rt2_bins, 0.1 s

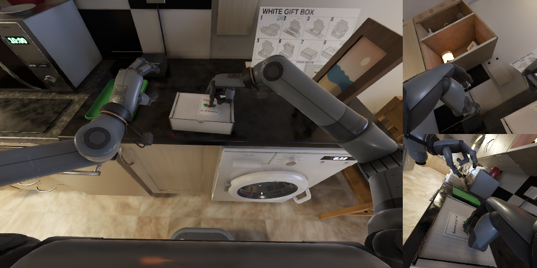R 550 -33 77, -1 38 -93, 33 87 35, 0, tips 24 44 81, 23 47 124, 6 43 75, -13 40 67. L 506 146 187, 85 -26 -46, -47 4 -88, 52, tips 16 -13 124, 27 -81 125, 6 -81 125, -13 -40 66. Base. Head 1 52. Camera 125 1 439, 61 1 -79, 1 -100 0

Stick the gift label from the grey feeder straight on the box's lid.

0 128 128 128 128 128 128 255 128 128 128 128 128 128 128 128 128 128 128 128 128 128 128 128 128 128 117 128 128 128 128 128 128 128 128 128 128 128 128 128 128 128 128 128
